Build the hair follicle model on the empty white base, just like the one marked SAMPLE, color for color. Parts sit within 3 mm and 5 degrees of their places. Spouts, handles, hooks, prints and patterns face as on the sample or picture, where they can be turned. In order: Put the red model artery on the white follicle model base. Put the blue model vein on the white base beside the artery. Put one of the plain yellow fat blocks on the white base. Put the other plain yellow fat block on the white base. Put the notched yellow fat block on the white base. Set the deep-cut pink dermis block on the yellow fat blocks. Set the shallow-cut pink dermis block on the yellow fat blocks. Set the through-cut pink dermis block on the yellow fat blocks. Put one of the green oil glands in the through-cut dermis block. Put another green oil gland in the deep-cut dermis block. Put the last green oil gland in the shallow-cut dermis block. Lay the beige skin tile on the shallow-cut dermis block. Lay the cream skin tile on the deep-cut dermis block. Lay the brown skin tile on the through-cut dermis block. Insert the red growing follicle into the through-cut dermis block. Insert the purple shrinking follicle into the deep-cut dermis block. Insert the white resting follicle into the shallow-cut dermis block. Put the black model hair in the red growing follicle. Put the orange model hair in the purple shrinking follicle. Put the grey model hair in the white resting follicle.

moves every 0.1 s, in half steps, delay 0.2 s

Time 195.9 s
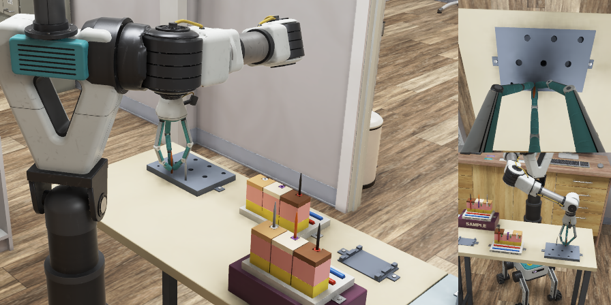C526 R470720685500600500528500404003t500492700i506504700m493504700e533615630

R498470500
R498458498
R505442493
R515426484
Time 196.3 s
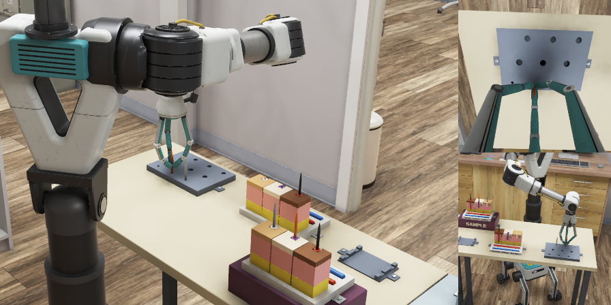C526 R470716685500600500528500404003t500492700i506504700m493504700e533614630

R536410467
R559398451
R587394429e592438420
R606396414
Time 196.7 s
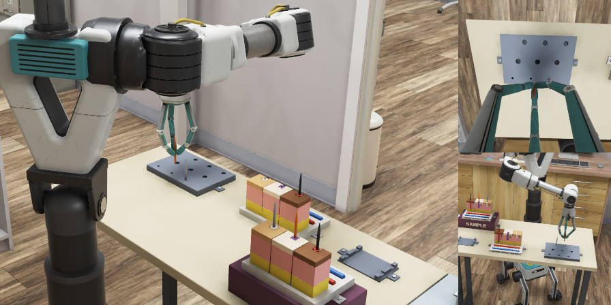C526 R475703681500600501528501404003t500492700i506504700m493504700e541606625

R620408402
R622422399
R624438399
R622454401
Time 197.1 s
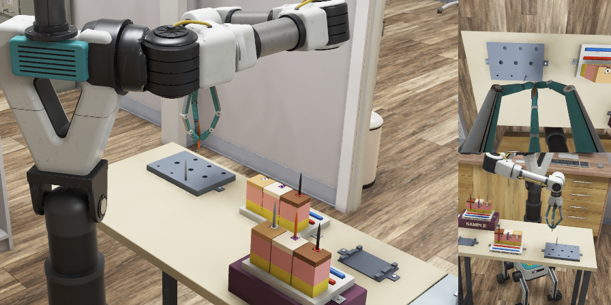C526 R494688667500600501528501404003t500492700i506504700m493504700e558598607

R622470401e571496346
R622484399
R624494401
R620504400
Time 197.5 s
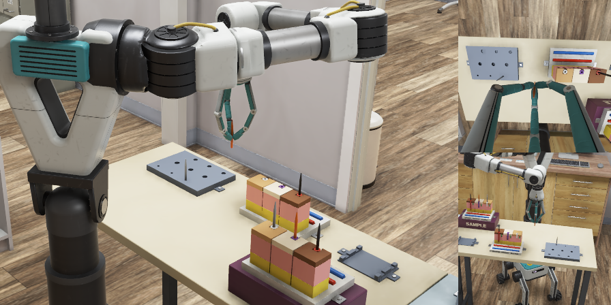C526 R515682650500600501528501404003t500492700i506504700m493504700e571597581

R610520411
R592536422
R568552445
R545560463
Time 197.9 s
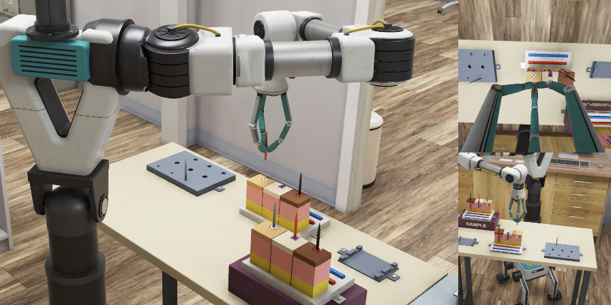C526 R534684635500600501528501404003t500492700i506504700m493504700e575601557

R524552480
R508538491
R501520496
hold
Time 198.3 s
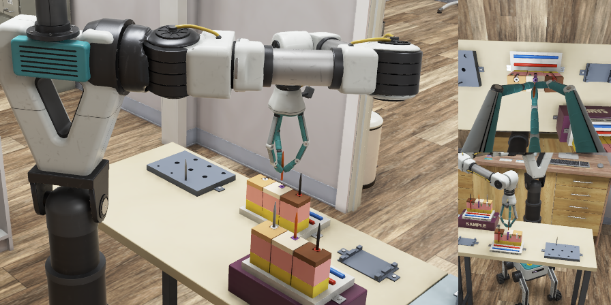C526 R540693631500600500528500404003t500492700i506504700m493504700e576603551

hold
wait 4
R496500497502500502500
R498502498503500505500
hold
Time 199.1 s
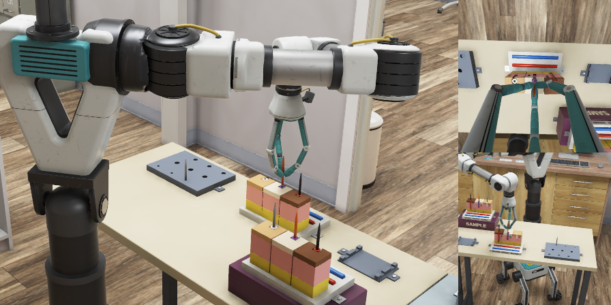C526 R541695630500600500528500404003t500492700i506504700m493504700e576603551

R498502498504500503500
R496504497
R496506497
R496508497
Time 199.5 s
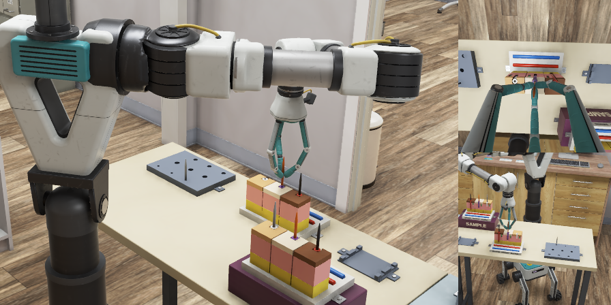C526 R541695631498600502528502404003t500492700i506504700m493504700e576603549

R498508500
hold
hold
hold
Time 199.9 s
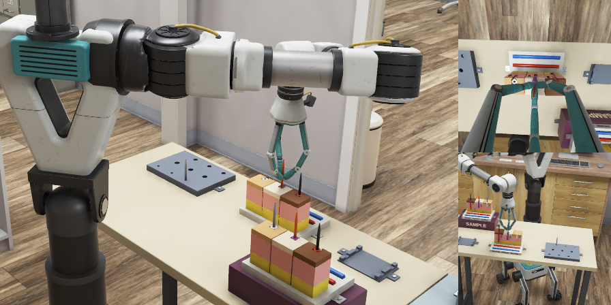C526 R540697630498600502528503404003t500492700i506504700m493504700e575604549

hold
R496502497
R496508497
R496512497
R498514498
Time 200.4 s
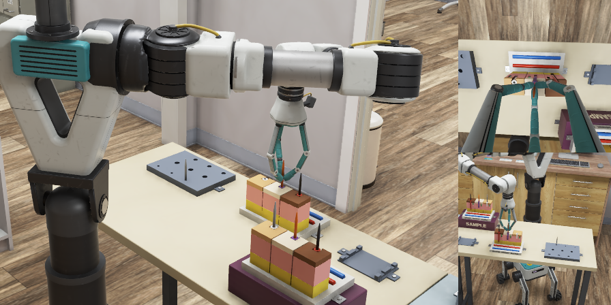C526 R540698630498600502528503404003t500492700i506504700m493504700e575604549

R498512498
R498508498
R496504499
hold
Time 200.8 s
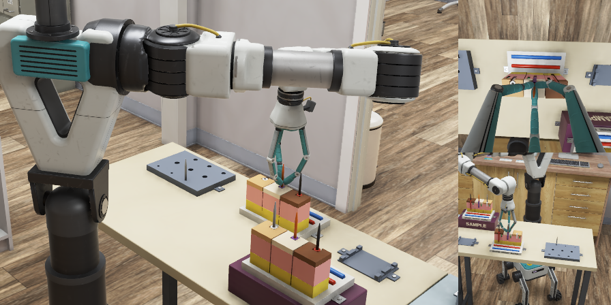C526 R541700630498600502528503404003t500492700i506504700m493504700e575604550

hold
R498498498
hold
hold
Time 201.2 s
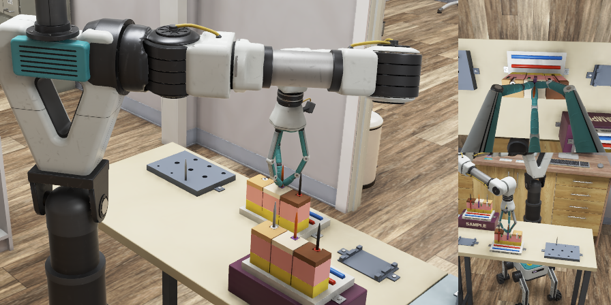C526 R540701631498600502528503404003t500492700i506504700m493504700e575604550

hold
Ri497499499m503498499
R496496499t500501500i499500500m501499500
Rt500499500i501500500m499500500
Rt500498500i501500500m499501500
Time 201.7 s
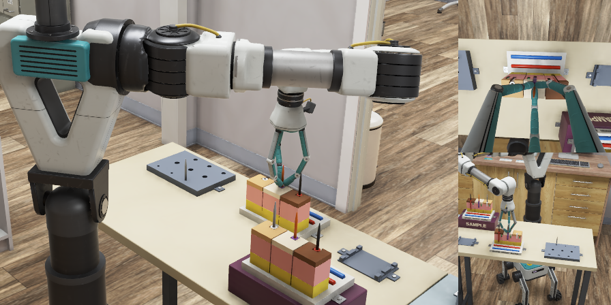C526 R541701630498600502528503404003t500492700i506504700m493504700e575604550

Rt500498500i502501500m498501500
R498496498t500497500i502501500m498502500
Rt500495500i505503500m496503500
hold
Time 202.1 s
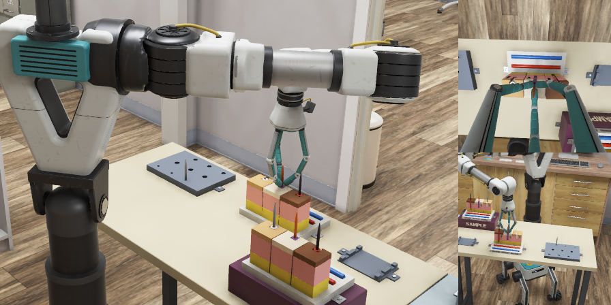C526 R540701631498600502528503404006t500490700i508504700m492505700e575604550

hold
hold
hold
hold
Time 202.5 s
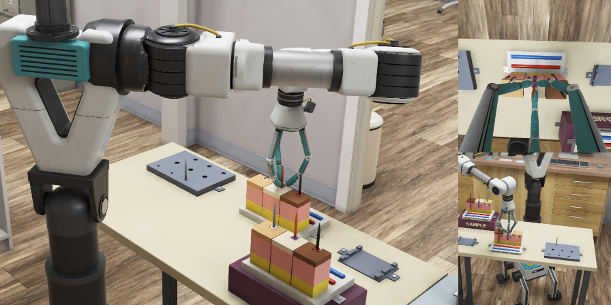C526 R541701630498600502528503404016t500485700i513507700m488507700e575604550

hold
hold
hold
R496488499
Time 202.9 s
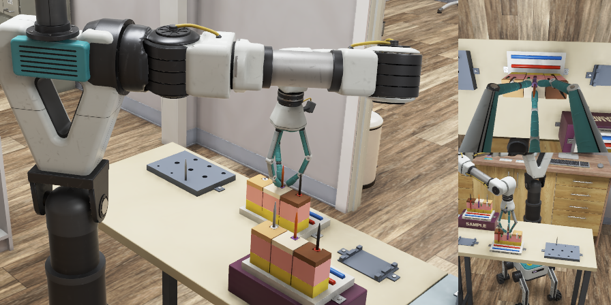C526 R541701630498600503528503404016t500485700i513507700m488508700e575604550

R496474499
R496450499
R496428499
R489414502
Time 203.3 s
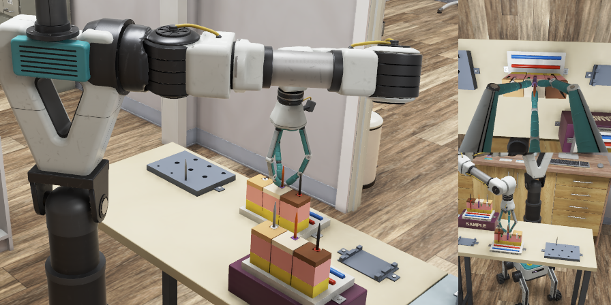C526 R541699631498600502528503404016t500485700i513507700m488508700e575604549

R480412509
R459428526e500484535
R438446544
R410470564498500500500
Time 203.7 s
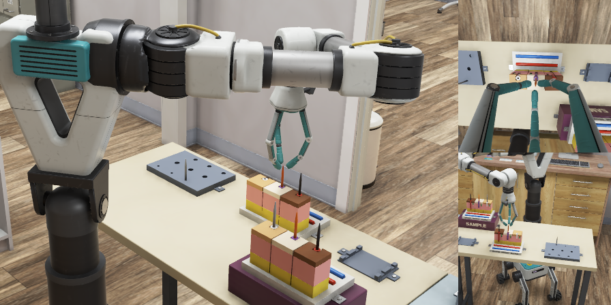C526 R539685631498600503528503404016t500485700i513507700m488508700e576602550

R389486579498500498500e484476633
R374494588498500498500e472472655
R369496594498500498500t500499500m499500500
R367502593
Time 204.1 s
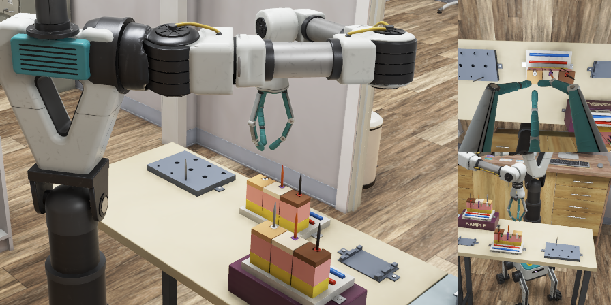C526 R527681640498600502528502404016t500485700i513507700m488508700e575600564

R367512593
R367532591500500500500
R369552590e415516642
R381574581
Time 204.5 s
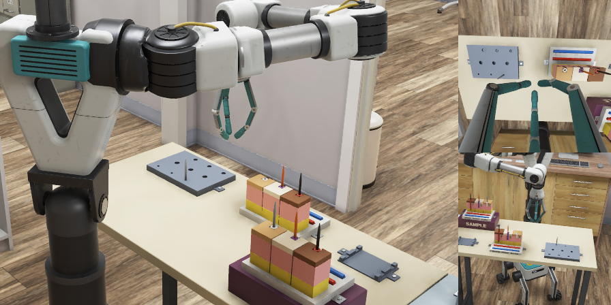C526 R503682658500600501528501404018t500484700i513507700m487508700e563596598

R397588570
R425592550
R448582534502500500500
R473560518
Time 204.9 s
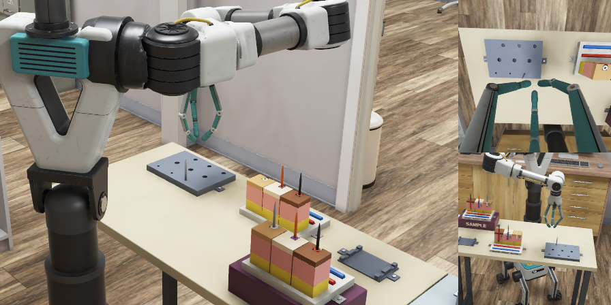C526 R486692670500600500528500404018t500484700i513507700m487508700e552599614

R487540506
hold
hold
R498500498
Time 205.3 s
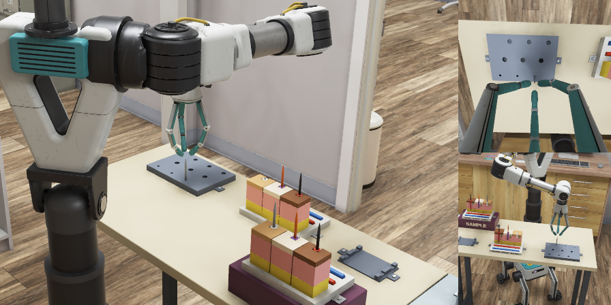C526 R480704675500600500528500404018t500484700i513507700m487508700e546606621

hold
hold
hold
hold
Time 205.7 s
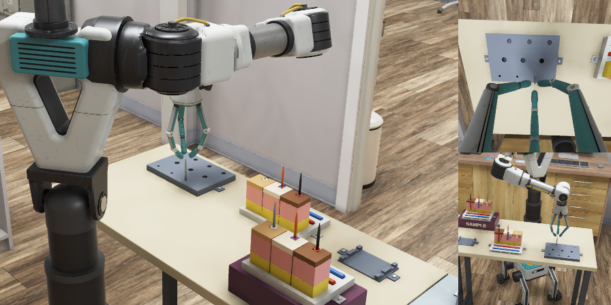C526 R480705675500600501528501404018t500484700i513507700m487508700e546606621

hold
R498514498e500518500
R498530498
R498548498498500498500
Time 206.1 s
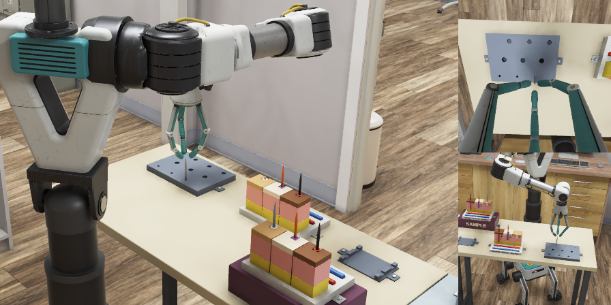C526 R480705675500600501528501404018t500484700i513507700m487508700e546607621

R498550500
R496550499
R498548498
R498538498
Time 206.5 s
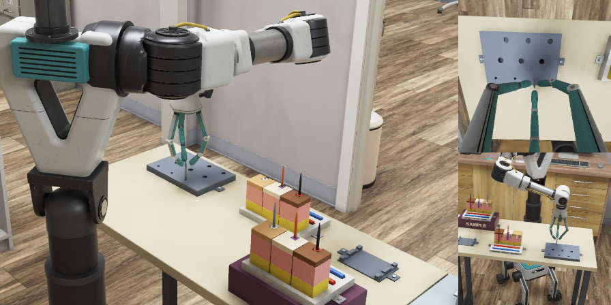C526 R480711675500600500528500404018t500484700i513507700m487508700e545611622

R498526498t500504500i497498500m504498500
R496516499t500506500i495497500m506497500
Rt500506500i495497500
R498502498t500506500i495497500m506497500
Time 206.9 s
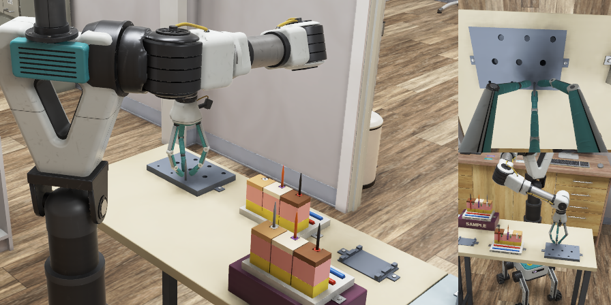C526 R480719675500600500528500404016t500485700i512507700m488507700e544614622

Rt500506500i495497500m505497500
Rt500502499i498499499m502499499
Rt500503498i495497497m505497497
hold
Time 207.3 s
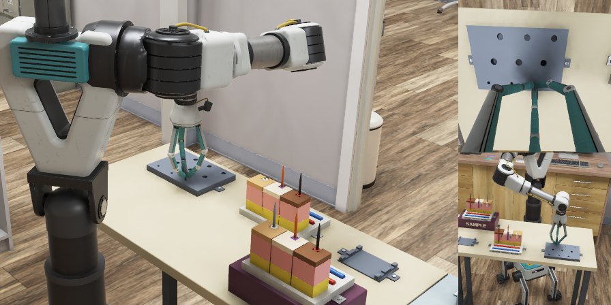C526 R480720675500600500528500404003t500492700i507504701m493504701e543615622

Ri495498498
hold
hold
R498492500
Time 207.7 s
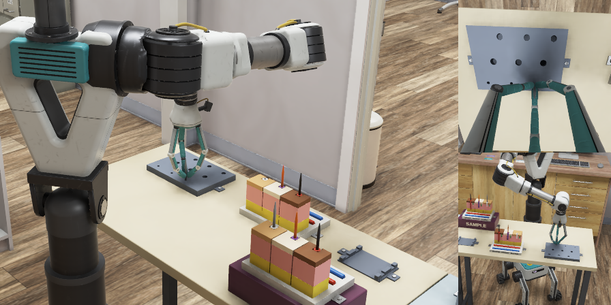C526 R480720675500600500528500404002t500492699i507503699m494504700e544615622

R498486500
R498472500
R498458498
R505442493
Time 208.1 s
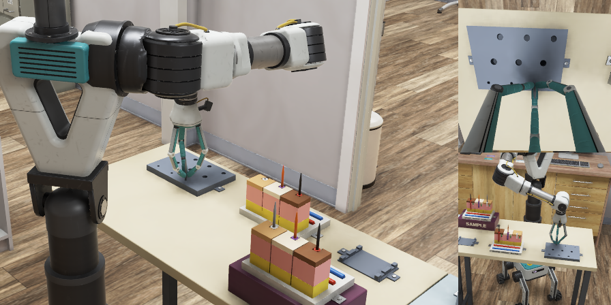C526 R480719675500600500528500404002t500492699i507504700m494504700e544614622

R515428484
R538416470
R560408455
R588412436e581454406
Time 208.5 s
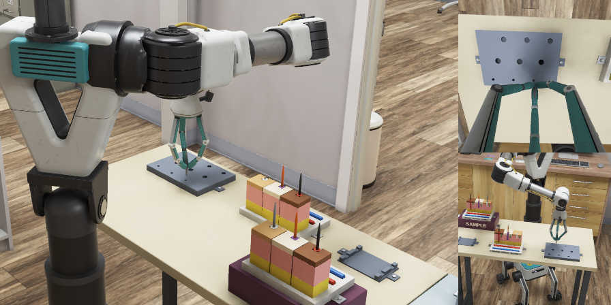C526 R482710674500600500528500404002t500492699i507504699m494504700e548609619

R609422421e589460383
R622438413e590470365
R627454408
R629470408
